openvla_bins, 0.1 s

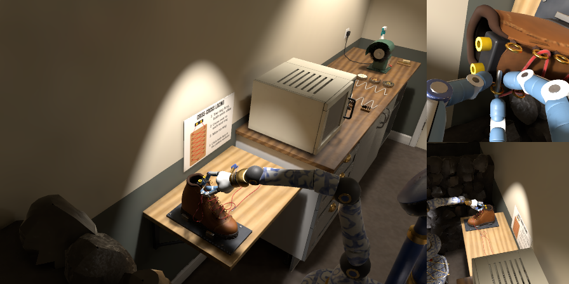R -31 186 1570, -75 24 62, 30 95 -1, 22, tips 0 -16 147, 13 8 146, -23 13 146. Base. Camera 2038, 5 -84 -54

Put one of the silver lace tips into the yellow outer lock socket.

128 128 128 129 130 129 40 128 128 128 128 128 128 128 128 128 128 128 128
